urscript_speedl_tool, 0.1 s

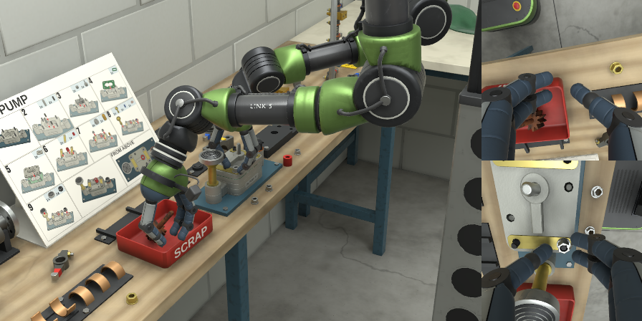R -36 693 1302, 0 100 0, 92 0 -40, 21, tips 0 -20 146, 12 18 147, -12 19 147. L -153 686 1021, 0 100 0, -73 0 -69, 20, tips 0 19 145, 12 -18 147, -12 -18 147. Base. Camera 1578, -2 47 88, 100 3 0

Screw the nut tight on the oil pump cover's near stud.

speedl(in_tool([-0.002, -0.002, 0.004, -0.02, 0.01, -0.01]), a=5) # right
rq_move(213) # right
set_thumb([0.000, 0.000, 0.000]) # right
set_index([0.000, 0.000, 0.000]) # right
set_middle([0.000, 0.000, 0.000]) # right
speedl(in_tool([0.000, 0.000, 0.000, 0.00, 0.00, 0.00]), a=5) # left
rq_move(214) # left
set_thumb([0.000, 0.000, 0.000]) # left
set_index([0.000, 0.000, 0.000]) # left
set_middle([0.000, 0.000, 0.000]) # left
set_base([0.000, 0.000, 0.00])
